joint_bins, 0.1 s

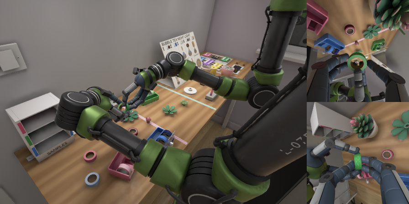R joints -4 -15 122 67 -57 105, 485 -43 978, 47 48 -74, -30 -71 -64, 11, tips 0 -13 144, 12 15 146, -12 14 146. L joints -7 9 96 67 -75 155, 500 -26 966, -29 -68 -67, 71 -62 32, 41, tips 0 29 145, 12 -29 146, -12 -29 147. Torso joints 667. Base. Camera 240 413 1354, 24 -78 -58, -95 -32 4

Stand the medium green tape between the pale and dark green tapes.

135 127 131 130 120 127 0 128 128 128 128 128 128 128 128 128 129 130 129 126 125 129 110 128 133 128 128 124 128 128 124 128 128 128 128 128
